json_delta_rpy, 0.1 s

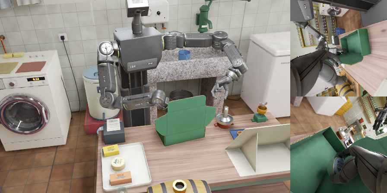R 488 76 109, 23 -1 -97, 3 100 0, 47, tips 13 10 104, 20 69 106, 5 70 105, -9 35 47, -18 35 43. L 530 312 254, 63 -36 -69, 58 81 10, 35, tips 13 -15 104, 20 -63 105, 5 -63 105, -8 -34 56, -17 -33 50. Base. Camera 1541 -433 1004, -81 26 -52, 32 95 -4

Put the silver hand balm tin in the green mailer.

{"right": {"grip": 0.40}}
